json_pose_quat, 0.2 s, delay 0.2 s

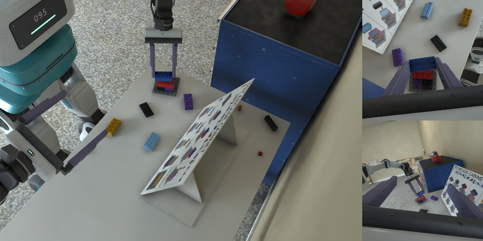R 456 -199 1127, 11 99 -7, 92 -13 -37, 128. L 425 223 867, 26 -42 -87, -85 -52 0, 63. Base. Camera 893 -520 1824, -26 51 -82, 86 50 4
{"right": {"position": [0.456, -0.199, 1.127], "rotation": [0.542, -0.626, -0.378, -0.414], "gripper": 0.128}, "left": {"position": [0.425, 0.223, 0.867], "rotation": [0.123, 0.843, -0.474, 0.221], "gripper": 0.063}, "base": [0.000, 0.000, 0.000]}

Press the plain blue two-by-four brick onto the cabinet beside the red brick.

{"right": {"position": [0.456, -0.198, 1.127]}, "left": {"position": [0.409, 0.277, 0.851], "rotation": [0.143, 0.794, -0.555, 0.203], "gripper": 0.053}}
